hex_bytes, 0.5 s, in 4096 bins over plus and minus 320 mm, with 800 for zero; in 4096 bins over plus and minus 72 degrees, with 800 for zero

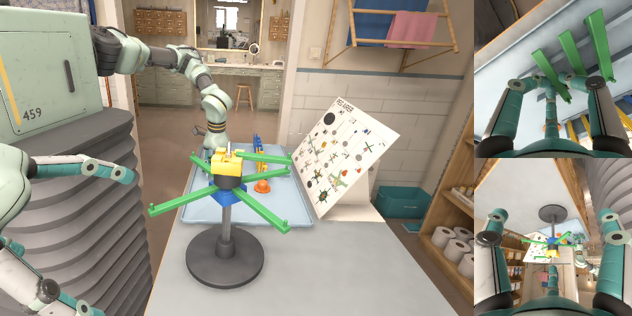R -158 204 210, 30 82 49, -53 -29 80, 142, tips 0 -82 147, 71 41 146, -71 41 146. L -53 439 845, 0 99 13, 0 -13 99, 9, tips 0 18 145, 6 -8 141, -6 -8 141. Base. Camera 471, 2 43 90, 100 -5 0

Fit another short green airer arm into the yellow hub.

7FE7FF8018008008000008008008008008008008008008007FF811720805800807F438007F67F47F38057F6808807800800800800
